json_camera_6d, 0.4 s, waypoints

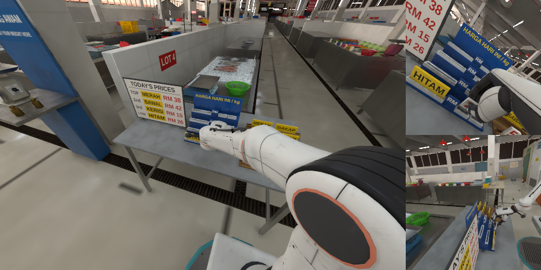R 76 27 811, 9 51 85, 31 -83 46, 3, tips 21 55 176, 33 79 178, 9 79 178, -14 60 80, -31 59 73. Base. Head 20 42. Camera 637, 0 -75 -67
{"arm": {"position": [0.076, 0.027, 0.811], "rotation": [-0.946, -0.222, 0.236, 0.310, -0.829, 0.465], "gripper": 0.003, "thumb": [0.021, 0.055, 0.176], "index": [0.033, 0.079, 0.178], "middle": [0.009, 0.079, 0.178], "ring": [-0.014, 0.060, 0.080], "little": [-0.031, 0.059, 0.073]}, "base": [0.000, 0.000, 0.000], "head": [0.350, 0.727]}

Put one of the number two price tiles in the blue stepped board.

{"arm": {"position": [0.078, 0.029, 0.813], "rotation": [-0.946, -0.222, 0.236, 0.310, -0.829, 0.465], "gripper": 0.000, "thumb": [0.022, 0.067, 0.172], "index": [0.032, 0.073, 0.176], "middle": [0.008, 0.074, 0.175], "ring": [-0.014, 0.061, 0.080], "little": [-0.031, 0.059, 0.073]}, "base": [0.000, 0.000, 0.000], "head": [0.347, 0.727]}
